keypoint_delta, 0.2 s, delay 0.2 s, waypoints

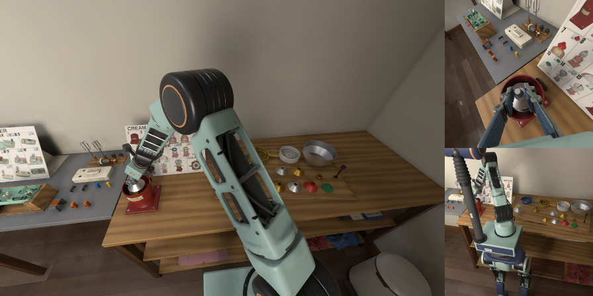R -401 587 442, -56 81 16, 28 0 96, 27. Base. Camera 761, 0 67 74, 100 0 0

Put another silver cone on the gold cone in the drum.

R500518500503500505500500495 B499500500
